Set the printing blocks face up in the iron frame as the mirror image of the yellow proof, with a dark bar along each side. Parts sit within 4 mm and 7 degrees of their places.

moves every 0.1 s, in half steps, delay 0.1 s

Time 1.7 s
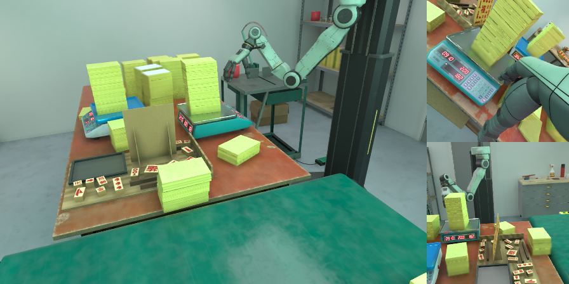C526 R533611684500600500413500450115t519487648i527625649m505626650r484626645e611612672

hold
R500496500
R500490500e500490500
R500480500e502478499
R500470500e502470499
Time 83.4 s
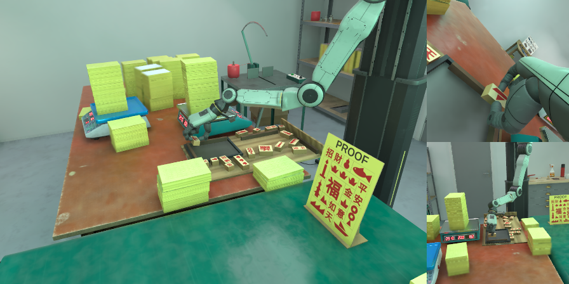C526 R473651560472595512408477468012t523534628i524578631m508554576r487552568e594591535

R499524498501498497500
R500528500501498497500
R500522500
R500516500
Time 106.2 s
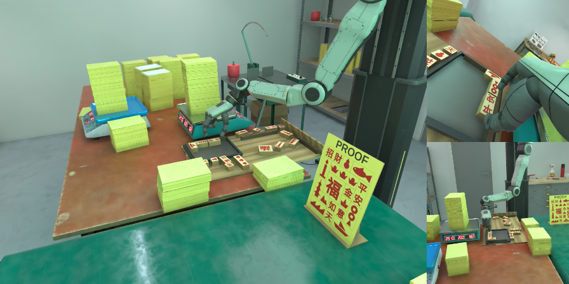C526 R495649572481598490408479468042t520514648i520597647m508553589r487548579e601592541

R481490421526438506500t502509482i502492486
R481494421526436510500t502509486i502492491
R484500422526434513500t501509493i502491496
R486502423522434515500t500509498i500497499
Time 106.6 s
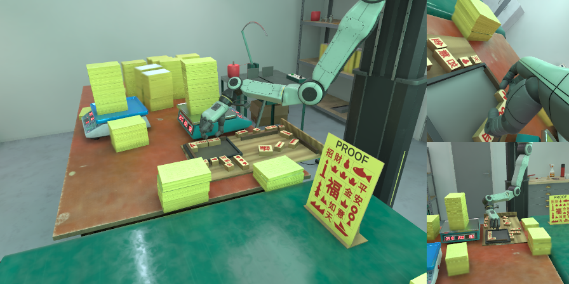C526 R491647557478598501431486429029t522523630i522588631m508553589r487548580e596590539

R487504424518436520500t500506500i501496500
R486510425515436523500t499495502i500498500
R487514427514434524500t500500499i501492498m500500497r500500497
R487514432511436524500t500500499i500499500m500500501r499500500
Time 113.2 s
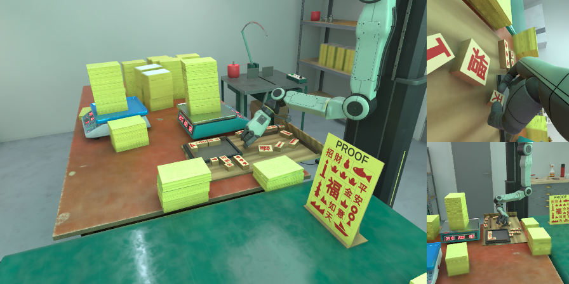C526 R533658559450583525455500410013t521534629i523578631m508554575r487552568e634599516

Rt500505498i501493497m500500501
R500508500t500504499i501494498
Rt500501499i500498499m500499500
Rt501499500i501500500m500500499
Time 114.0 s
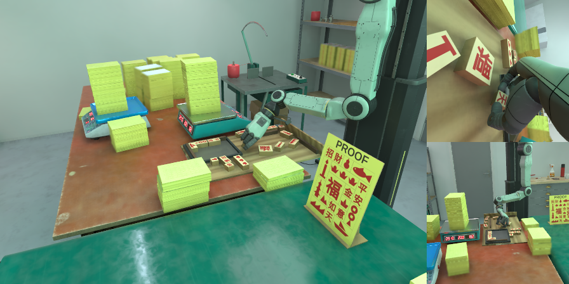C526 R533660559450583525455500411015t521533628i523580631m508554575r487552568e634599516

Rt500496500i500503500
Rt500498500m500500502r500499501
Rm500499507r500498505
Rt501501500i500500499r500497508
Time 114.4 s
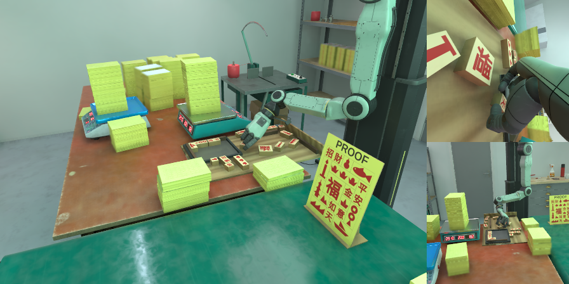C526 R533660559450583525455500410020t521530629i523583631m508554576r487551568e634599516

R500496500m500500507r500497508
R500490500m500500507r500499506
R502476499m500499506r500500504
R502466499m500499504
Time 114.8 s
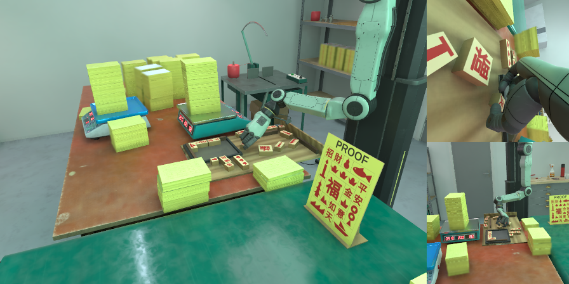C526 R533658559450583525455500411019t522530629i523583630m508553586r487548578e634599516

R500478500
Rm500500501
hold
hold
R498496501490500478500t500499500i499501500
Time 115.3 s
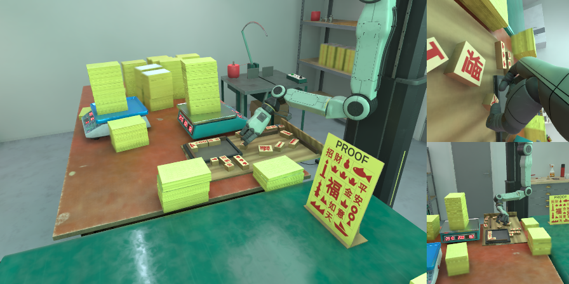C526 R533654559450583525455500411018t522531629i523583630m508552589r487549579e634599516

R495492503478500457500
R491492505474500450500i500501500
R491496505477500451500t500499500
R493496504481500458500
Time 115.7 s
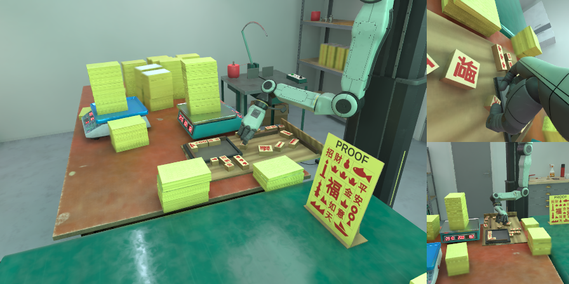C526 R533654558472595514455500410019t522530629i523583630m508552589r487549579e624599525

R497496502484500468500
R500496500488500479500
R500498500493500488500
R498500501496500493500
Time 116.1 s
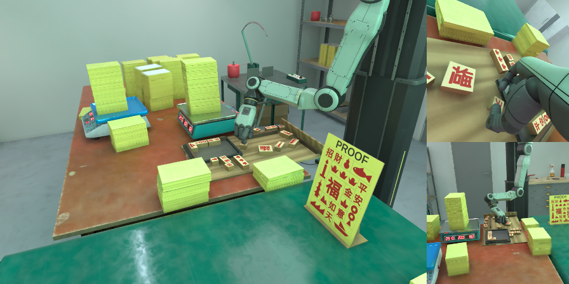C526 R533653558497600502455500410020t522529629i523584630m508552589r487549579e611596534

hold
hold
hold
R484474516501506497500
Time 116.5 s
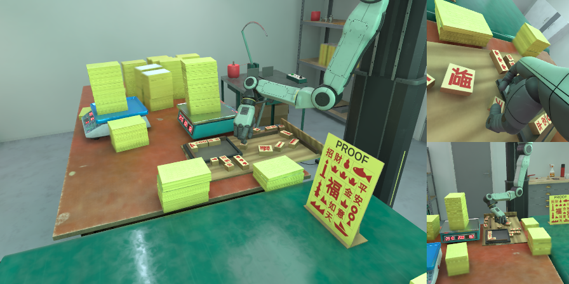C526 R533653558500600500455500410020t522529629i523584630m508552589r487549579e610595536

R466450533500510496500
R457436542499512494500
R455436543499514494500
R464448534500512496500
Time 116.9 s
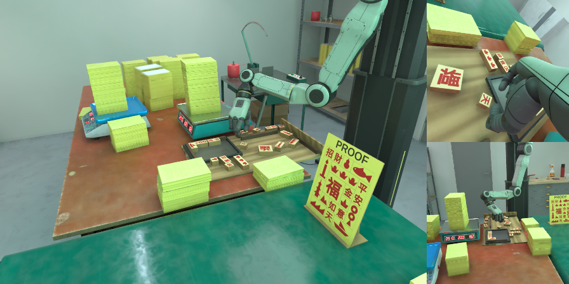C526 R527644564503600500450501413020t522529629i523584630m508552589r487549579e603593541

R476462523499508498500
R485474513499504498500
R489484509
R494494506500502500500
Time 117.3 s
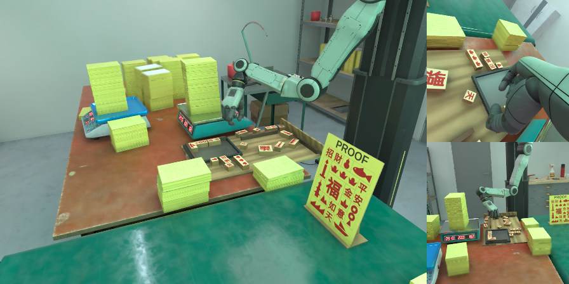C526 R521635570506600499444502417020t522529629i523584630m508552589r487549579e597589546

hold
hold
hold
R517536477502490503500
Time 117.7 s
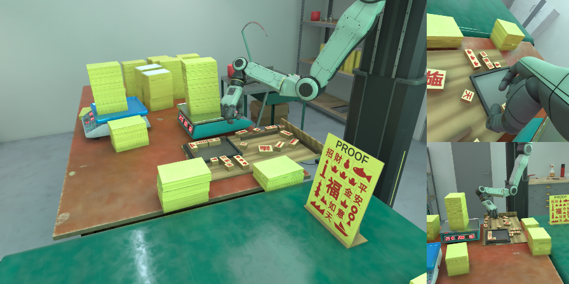C526 R520634571506600498444502418020t522529629i523584630m508552589r487549579e596589547

R534574458501482506500
R538580453501482506500
R531564462501484506500
R522544474500488504500
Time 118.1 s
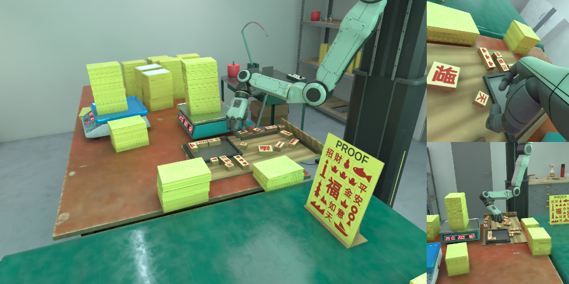C526 R526648563502600500454501411020t522529629i523584630m508552589r487549579e602592541

R513528486499492503500
R506512494
hold
hold
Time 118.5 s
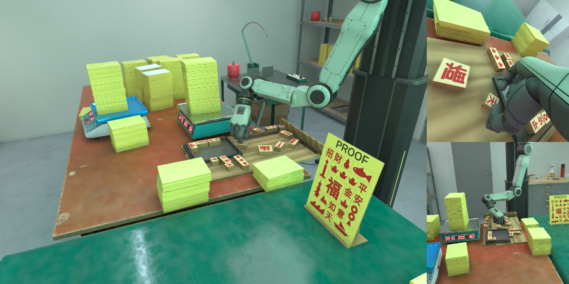C526 R529653560500600500458500409020t522529629i523584630m508552589r487549579e605594538

R500500500
R500502500
R498514501503502501500
R498528501503504501500
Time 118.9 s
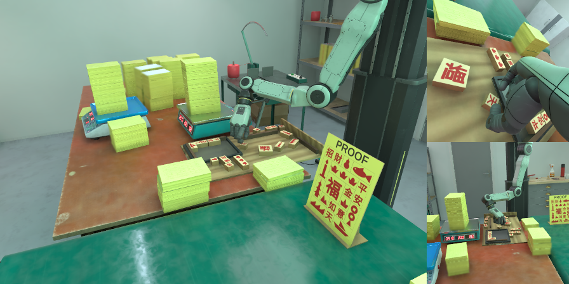C526 R529654560500600500458500409020t522529629i523584630m508552589r487549579e605594539

R500530500
R500524500
R500516500
R500510500
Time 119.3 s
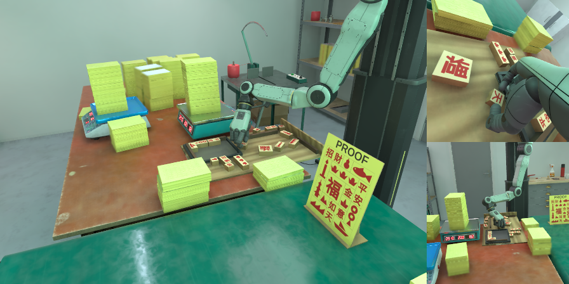C526 R529660560500600501456501410020t522529629i523584630m508552589r487549579e606594538

R500504500
hold
Rt500502500i500498500
Rt500505500i500495500
hold
